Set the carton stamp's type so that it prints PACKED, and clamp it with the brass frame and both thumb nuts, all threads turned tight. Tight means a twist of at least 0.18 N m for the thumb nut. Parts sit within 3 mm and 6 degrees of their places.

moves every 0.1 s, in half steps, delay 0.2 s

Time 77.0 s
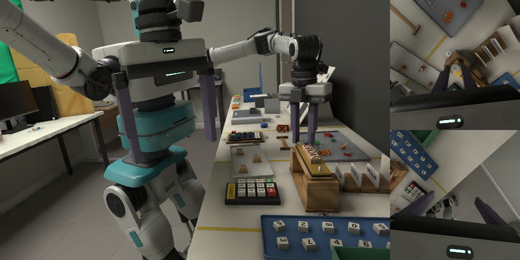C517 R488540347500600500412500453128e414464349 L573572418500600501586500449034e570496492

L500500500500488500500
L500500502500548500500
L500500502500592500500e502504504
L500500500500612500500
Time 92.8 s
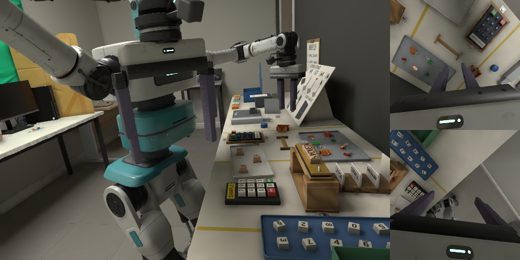C517 R488540347500600500412500453128e414464349 L590565500500600500429500571040e552505567

L525498621502410500500
L525500621502410498500
L525500623502410500500
L525500623500410500500e461512522
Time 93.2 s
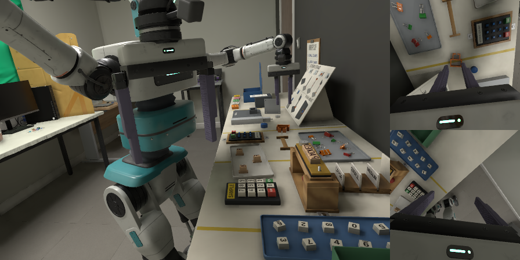C517 R488540347500600500412500453128e414464349 L596564527500600500400500509040e539508577

L527500622500410498500e470512515
L527502622502410498500e479508510
L525508619502412500500e487506505
L524530613502418500500
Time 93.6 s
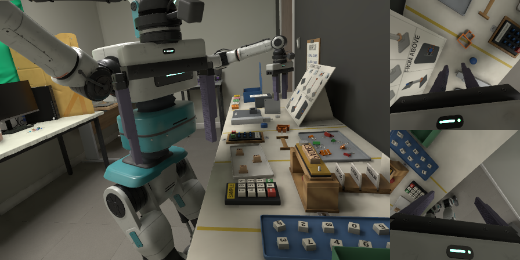C517 R488540347500600500412500453128e414465350 L602564557500600499423500436040e532510581

L521554601502426500500
L516576572502446498500
L511588543502468498500
L506576521502486498500
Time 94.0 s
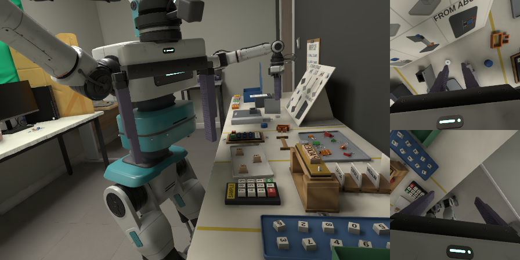C517 R488540347500600500412500453128e414464349 L606573577499600499464499407040e531510582

L503552506
L502526500
L500508498500500500500
hold
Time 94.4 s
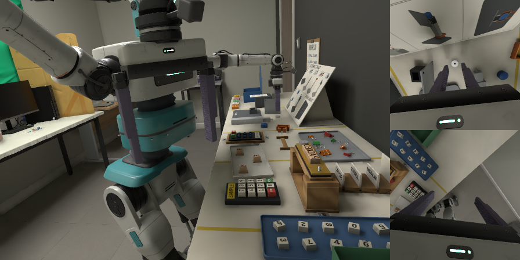C517 R488540347500600500412500453128e414464349 L607587581500600500474500403040e532510581

hold
hold
hold
L500518502
L502536502
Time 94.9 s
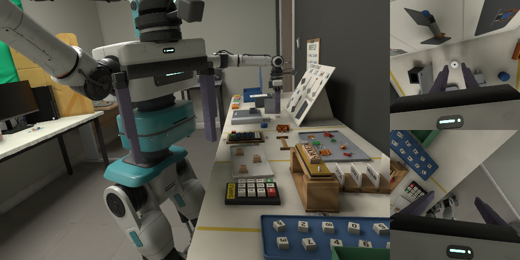C517 R488540347500600500412500453128e414464349 L607587581500600500474500403040e533510581

L502540502
L500534502500500500473
L500522500
hold
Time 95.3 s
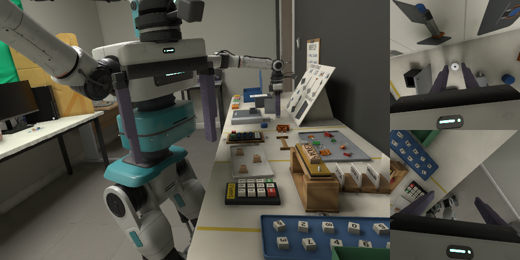C517 R488540347500600500412500453128e414464349 L607594582500600500474500403040e534510580

hold
hold
hold
hold
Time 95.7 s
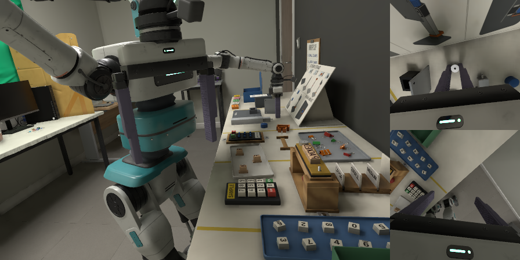C517 R488540347500600500412500453128e414464349 L607596582500600500474500403024e535510580

L500478500
L500454500
L498426500
L498404500
L500392500e498502500
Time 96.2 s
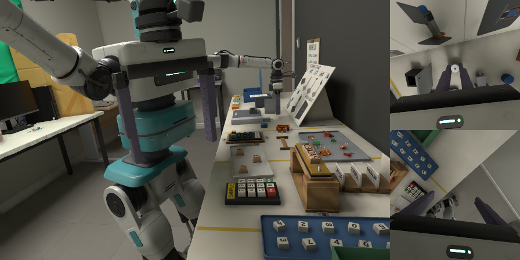C517 R488540347500600500412500453128e414464349 L607587582500600500474500403024e532510581

L500396500e507504495
L500414500
L500438500
L500468500
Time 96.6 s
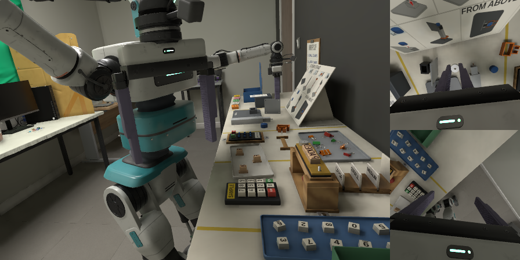C517 R488540347500600500412500453128e414464349 L607565582500600500474500403024e533510581

hold
hold
hold
hold
hold
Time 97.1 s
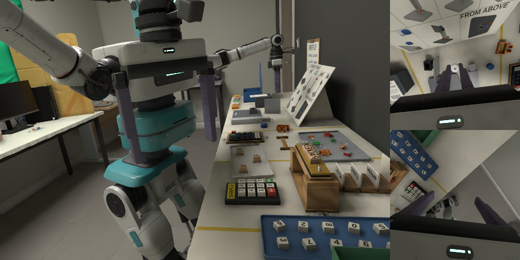C517 R488540347500600500412500453128e414464349 L607561582500600500474500403024e534510580

L502500498
hold
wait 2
B500500495
B502500482
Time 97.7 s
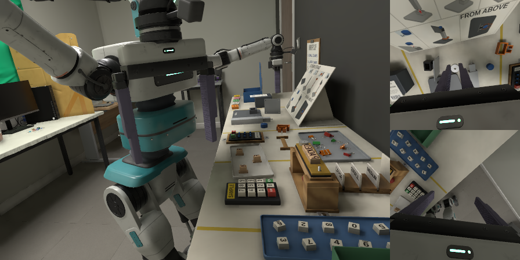C517 R488540347500600500412500453128e414464349 L607561581500600500474500403024e534510580

L500500500 B505500468
L502500496 B506500464
B504500475
L500500502
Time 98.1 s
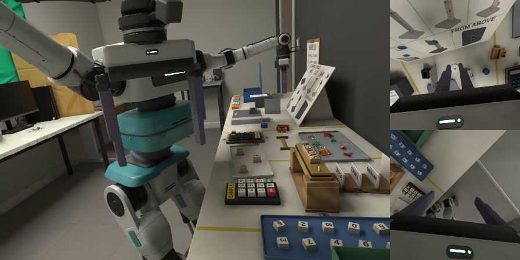C517 R479540343500600500408500461128e406464352 L619561565500600500465500406024e544510573

L497500506
hold
hold
hold
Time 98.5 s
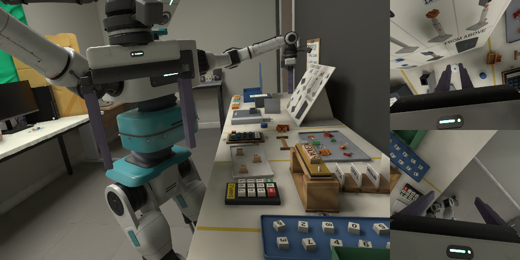C517 R478540343500600500408500461128e404464353 L619561566500600500465500406024e546510571

hold
hold
L494500479500494500500
L487500452500488500500
L478500425500482500500
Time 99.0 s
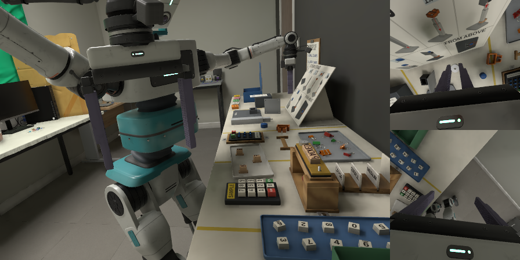C517 R478540343500600500408500461128e404464353 L618561564500600500467500406024e545510571

L472500404500476500500
L470500390498472502500
L469500382498470502500
L467500380498470502500
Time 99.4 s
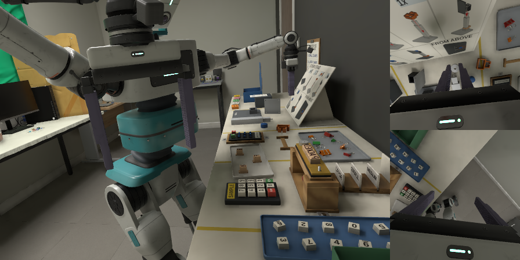C517 R478540343500600500408500461128e404464353 L614561547501600501480501402024e545510572

L467500382498470502500
L467500382498470502500
L467500380498470500500
L467498382498470500500
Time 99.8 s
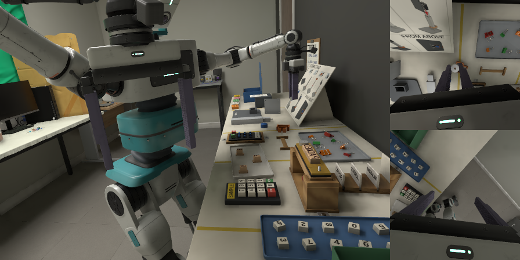C517 R478540343500600500408500461128e404464353 L606561522500600501503501400024e551508567

L467498382498470502500
L469500382498470502500e550482443
L469502382500470500500e549476437
L467500382498470500500
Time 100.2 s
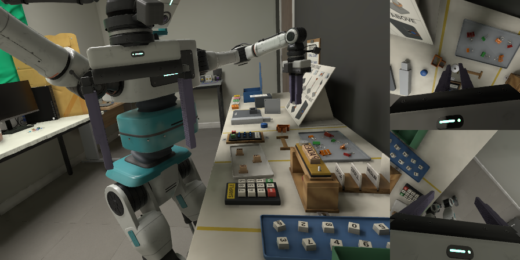C517 R478540343500600500408500461128e404464352 L599561496500600500525500403024e562505556

L468498384498470500500
L466500384498470500500
L466500384498470500500
L469500382498470500500
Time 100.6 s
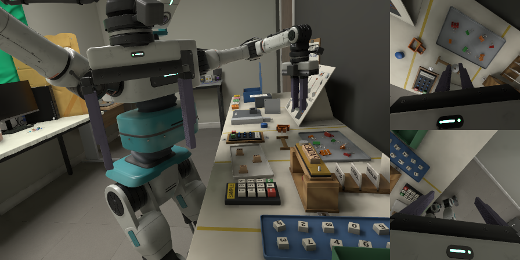C517 R478540343500600500408500461128e404464353 L591561467500600501549501413024e572501539

L469500382498470500500
L467500382500470500500e518484391
L467500382498470500500e508480388
L468500384498470500500
